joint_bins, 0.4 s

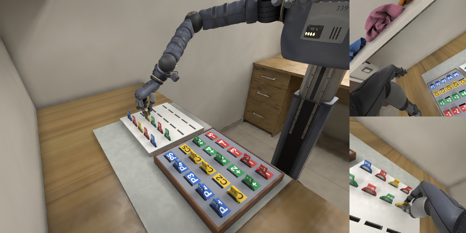R joints 67 64 -92 91 40 -41 64, 596 -396 927, 6 -1 -100, 98 -18 6, 0, tips 15 39 125, 17 54 126, 7 43 74, -10 40 66, -21 39 59. L joints 102 25 -66 90 67 -102 58, 580 82 1329, 0 0 -100, -100 0 0, 96, tips 15 12 123, 21 -106 124, 4 -106 125, -13 -107 122, -28 -104 102. Torso joints 800. Base. Camera 917 211 1325, -52 -67 -53, -78 63 -3

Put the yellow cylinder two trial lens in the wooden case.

138 134 133 140 140 114 118 0 128 131 127 128 125 127 128 128 125 128 128 124 129 128 126 128 128 128 129 128 128 128 255 128 128 128 128 128 128 128 128 128 128 128 128 128 128 128 128 128 128 128
